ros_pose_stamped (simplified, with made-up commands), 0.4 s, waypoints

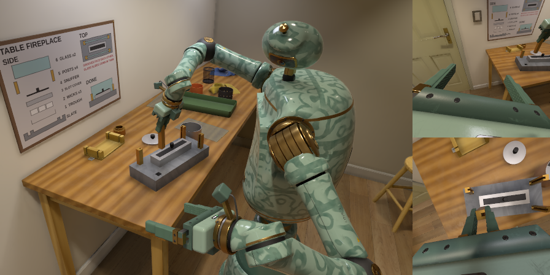R 480 -62 227, 33 -17 -93, -45 -89 0, 18. L 328 451 301, 87 -42 -26, -49 -83 -29, 110. Base. Camera 231 901 761, 7 -86 -50, -99 -11 6
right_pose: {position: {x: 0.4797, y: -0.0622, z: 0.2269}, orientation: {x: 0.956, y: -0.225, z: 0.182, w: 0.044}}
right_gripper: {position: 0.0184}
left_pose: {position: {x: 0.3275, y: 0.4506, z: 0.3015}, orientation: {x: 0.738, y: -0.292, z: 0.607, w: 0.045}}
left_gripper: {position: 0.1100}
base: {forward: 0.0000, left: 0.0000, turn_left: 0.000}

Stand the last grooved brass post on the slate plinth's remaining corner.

right_pose: {position: {x: 0.4776, y: -0.0046, z: 0.1918}, orientation: {x: 0.947, y: -0.258, z: 0.183, w: 0.050}}
right_gripper: {position: 0.0094}
left_pose: {position: {x: 0.3273, y: 0.4506, z: 0.3015}, orientation: {x: 0.737, y: -0.293, z: 0.607, w: 0.045}}
base: {forward: 0.0000, left: 0.0001, turn_left: -0.001}
